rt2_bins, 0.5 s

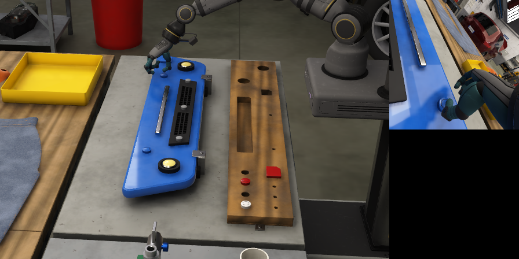R 668 0 45, 0 0 -100, 87 50 0, 17, tips 14 19 91, 14 60 91, 5 37 62. Base. Camera 454 1943 969, 4 -86 -50, -100 -6 2

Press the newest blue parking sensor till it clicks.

0 96 128 157 128 128 128 134 127 117 132 127 139 133 128 128 128 128 128 128
